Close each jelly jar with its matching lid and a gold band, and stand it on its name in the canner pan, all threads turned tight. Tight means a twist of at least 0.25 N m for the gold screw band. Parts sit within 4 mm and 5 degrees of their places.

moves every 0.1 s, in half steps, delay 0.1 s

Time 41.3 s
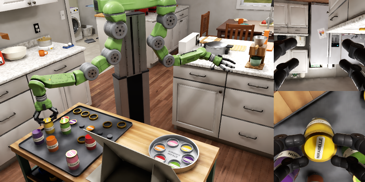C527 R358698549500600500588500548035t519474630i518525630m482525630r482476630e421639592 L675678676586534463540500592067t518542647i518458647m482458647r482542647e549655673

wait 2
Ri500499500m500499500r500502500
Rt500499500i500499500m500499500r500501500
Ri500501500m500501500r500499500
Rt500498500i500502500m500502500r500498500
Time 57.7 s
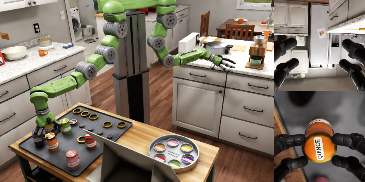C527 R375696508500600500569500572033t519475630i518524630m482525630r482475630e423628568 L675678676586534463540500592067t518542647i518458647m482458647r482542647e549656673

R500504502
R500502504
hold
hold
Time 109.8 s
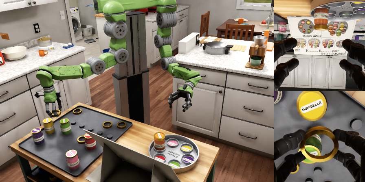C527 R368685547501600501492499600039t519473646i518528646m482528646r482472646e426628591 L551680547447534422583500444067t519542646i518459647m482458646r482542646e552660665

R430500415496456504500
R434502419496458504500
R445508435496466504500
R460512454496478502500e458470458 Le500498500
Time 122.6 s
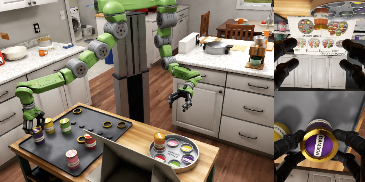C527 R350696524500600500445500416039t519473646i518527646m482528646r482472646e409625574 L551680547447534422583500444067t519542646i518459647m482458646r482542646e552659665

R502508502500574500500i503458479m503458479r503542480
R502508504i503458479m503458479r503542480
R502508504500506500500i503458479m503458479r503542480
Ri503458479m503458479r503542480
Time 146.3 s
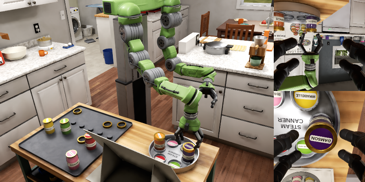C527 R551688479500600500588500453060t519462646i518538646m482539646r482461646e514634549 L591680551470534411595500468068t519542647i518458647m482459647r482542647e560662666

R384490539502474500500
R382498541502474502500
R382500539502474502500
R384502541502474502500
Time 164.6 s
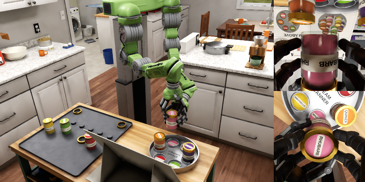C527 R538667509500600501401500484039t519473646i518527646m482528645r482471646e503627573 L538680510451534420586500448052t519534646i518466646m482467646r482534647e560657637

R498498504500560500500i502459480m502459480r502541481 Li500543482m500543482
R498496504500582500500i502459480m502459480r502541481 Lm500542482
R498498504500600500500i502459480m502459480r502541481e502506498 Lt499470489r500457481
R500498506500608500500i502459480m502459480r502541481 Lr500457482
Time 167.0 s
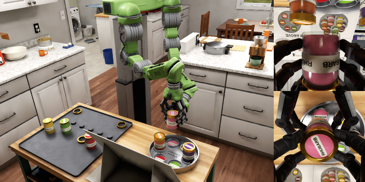C527 R538667509499600500583501444039t519472646i518527646m482528645r482471646e503631573 L538680510449534421584500446049t518535646i518469644m482470644r482535647e560656636

Ri502460480m502459479r502541481 L500498504500498500500i500538486m500538486
Ri502460480m502459480r502541481 L500498504
Ri502460480m502459480r502541481
Ri502460480m502459480r502541481
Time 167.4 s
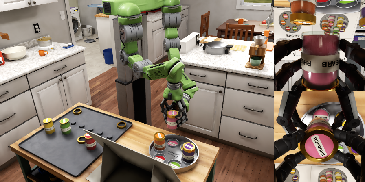C527 R538667509499600501586501450039t519472646i518527646m482528645r482471646e503630573 L538680510449534421584500446050t518534646i518469645m482469645r482534647e560656636

Ri502460480m502459480r502541481 Lt500480495i500525493m500525493r500471491
Ri502460480m502459480r502541481 L500498502t500496500i500505500m500505500r500495500
R500494502498504498500i502460480m502459480r502541481 L500496502t500501500i500499500m500499500r500501500
Ri502460480m502459480r502541481e498498500 Lt500501500i500499500m500499500r500501500
Ri502460480m502459480r502541481 Lt500501500i500498500m500499500r500501500
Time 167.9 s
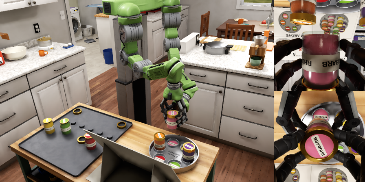C527 R538667509500600500586500449039t519472646i518527646m482528645r482471646e503630573 L538680510449534421584500446054t518537647i518467645m482468645r482537647e560656636

Ri502460480m502459480r502541481 Lt500501500i500498500m500498500r500501500
R500496504i502460480m502459480r502541481 L507498516t500505500i500492501m500491501r500506500
Ri502460480m502459480r502541481 L524498543t500506499m500491501r500506499
R502500504i502459480m502459480r502541481 L543502572t500504500m500493501r500504499
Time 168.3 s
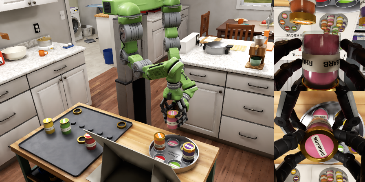C527 R538667509500600500585500448039t519472646i518527645m482528645r482471646e503630573 L539680511450535421585500447062t518540647i518463646m482463646r482540647e560657640

R506512506i502459480m502459480r502541481 L554500591t500501500
R508530506500498500500i502460480m502459480r502541481 L561498601t500499500
R504550504500496500500i502460480m502459480r502541481 L563498605
R500558502i502460480m502459480r502541481e496524508 L563500603t500499500e498510544
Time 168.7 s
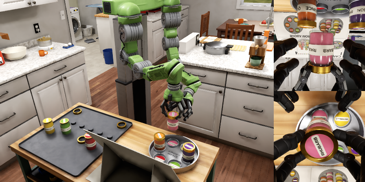C527 R539670509500600500586500448039t519472646i518527645m482528645r482471646e503632573 L549680527450535420585500447068t518543646i518459646m482458647r482542646e561660652

R500552502498498500500i502459480m502459480r502541481e496516510 L561498601e489514568
R500536502i502459480m502459480r502541481 L558498595e485510559
R498518504i502460480m502459480r502541481 L546500582e484506545
Ri502460480m502459480r502541481 L533498558e489500526
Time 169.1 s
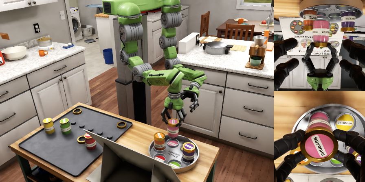C527 R540682509500600500587500450039t519472646i518527646m482528645r482471646e503638574 L563680549450535420585500447067t518542646i518459646m482458647r482542646e558663668

Ri502460480m502459480r502541481 L517500531e496500510
Ri502459480m502459480r502541481 Le500500500
Ri502459480m502459480r502541481 L500500502
Ri502460480m502459480r502541481 L500500502
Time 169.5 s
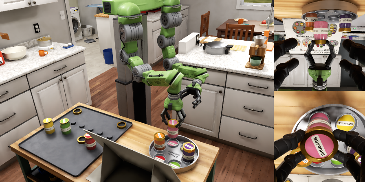C527 R539682509500600500587500450039t519472646i518527646m482528645r482471646e503638575 L566680554450534421585500447067t518542646i518459646m482458647r482542646e557663670

Ri502460480m502459480r502541481
Ri502460480m502459480r502541481
R500508504i502459480m502459480r502541481
R502526504i502459480m502459480r502541481
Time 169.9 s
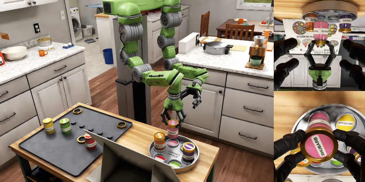C527 R539683509500600500587500450039t519472646i518527645m482528645r482471646e502638575 L566680554450534421585500447067t518542646i518459646m482458647r482542646e557663670

R502538504i502459480m502459480r502541481
R500538504i502460480m502459480r502541481
R500530504i502460480m502459480r502541481
R500524504i502459480m502459480r502541481
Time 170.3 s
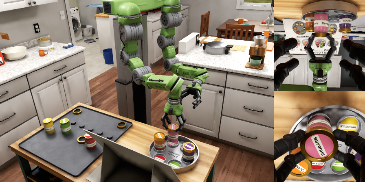C527 R540690509500600500587500450039t519472646i518527645m482528645r482471646e502641575 L566680554450534421585500447067t518542646i518459646m482458647r482542646e557663670

R500518504i502459480m502459480r502541481
R498516504i502459480m502459480r502541481
R498512502i502460480m502459480r502541481
R500508502i502459480m502459480r502541481
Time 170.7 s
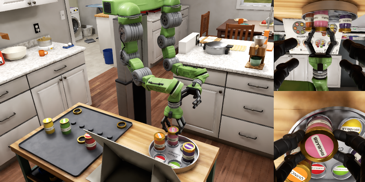C527 R540695510500600500587500450039t519472646i518527645m482528645r482471646e502644576 L566680554450534421585500447067t518542646i518459646m482458647r482542646e557663670

R500504502i502459480m502459480r502541481
Ri502459480m502459480r502541481
Ri502459480m502459480r502541481
Ri502459480m502459480r502541481
Ri502459480m502459480r502541481
Ri502459480m502459480r502541481
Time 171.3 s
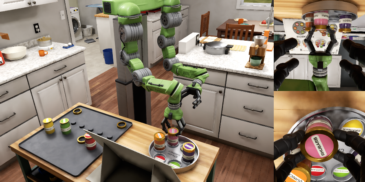C527 R540696509500600500587500450039t519472646i518527646m482528645r482471646e502645576 L566680554450534421585500447067t518542646i518459646m482458647r482542646e557663670

Ri502459480m502459480r502541481
Ri502459480m502459480r502541481
R498496502i502459480m502459480r502541481
Ri502459480m502459480r502541481
Ri502459480m502459480r502541481
Ri502459480m502459480r502541481
R500498502t499521493i502470488m502470488r502531489
Rt500506499i501491498m501490498r501510498
Rt500499500i500501500m500501500r500499500
Rt500499500i500501500m500501500r500499500
Rt500498500i500501500m500501500r500499500
Rt500498500i500501500m500501500r500499500
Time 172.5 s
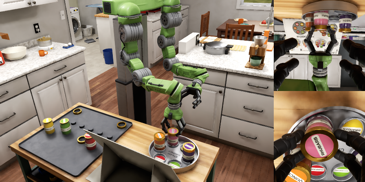C527 R540696509500600500587500450044t519470646i518530646m482531646r482469646e502645576 L566680554450534421585500447067t518542646i518459646m482458647r482542646e557663670

Rt500494500i500507500m500506500r500494500
Rt499492500i500509500m500508500r500493500
Rt499494500r500493500
R498498502i500503500m500503500r500497500
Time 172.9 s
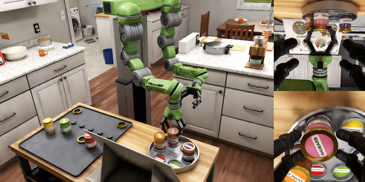C527 R540696509500600500587500450057t519463646i518536646m482536646r482463646e502645576 L566680554450534421585500447067t518542646i518459646m482458647r482542646e557663670

Ri500501501m500501501
Rt500500501
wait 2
R500496502
hold
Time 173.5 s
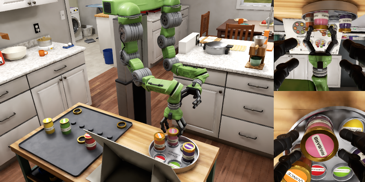C527 R539696509500600500587500450061t518462647i518539647m482538647r482461646e502645576 L566680554450534421585500447067t518542646i518459646m482458647r482542646e557663670

hold
hold
R498492502
R496468502
R484450499
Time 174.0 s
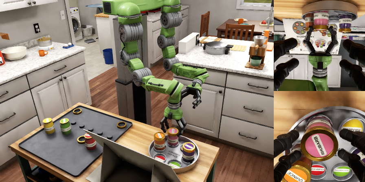C527 R540695509500600500587500450061t518462647i518539647m482538647r482461646e502644576 L566680554450534421585500447067t518542646i518459646m482458647r482542646e557663670

R450454492
R415472484
R393486477502502500500
R387494477
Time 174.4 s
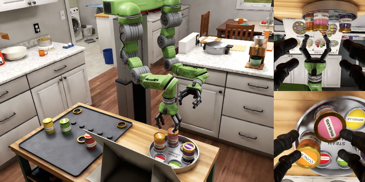C527 R528687507500600500587499450061t518462647i518539647m482538647r482461646e497641577 L566680554450534421585500447067t518542646i518459646m482458647r482542646e557663670

R385498481
R384500487500502502500
R384500501e471490515 Le500502500
R385498515
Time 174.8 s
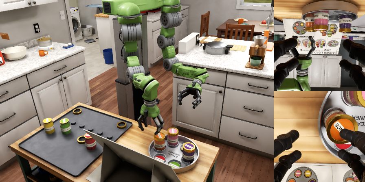C527 R504686503501600500586499449061t518462647i518539647m482538647r482461646e491640578 L566680554450534421585500447067t518542646i518459646m482458647r482542646e557663670

R386498531500502502500
R390498543
R397500557
R407500570500502502500
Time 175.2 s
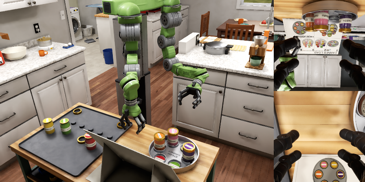C527 R481686510501600500585499448061t518462647i518539647m482538647r482461646e486639586 L566680554450534421585500447067t518542646i518459646m482458647r482542646e557663670

R422500585
R439498597
R465500611502502502500
R487504616e532508596 Le500500498
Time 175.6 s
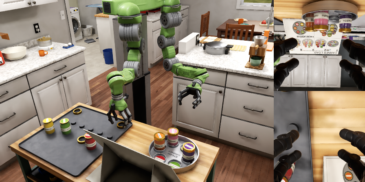C527 R468686524501600499585499447061t518462647i518539647m482538647r482461646e487639598 L566680554450534421585500447067t518542646i518459646m482458647r482542646e557663670

R499516616e538524596 Le500498500
R503532610e542534590 Le500496500
R504560592502502500500
R503582568
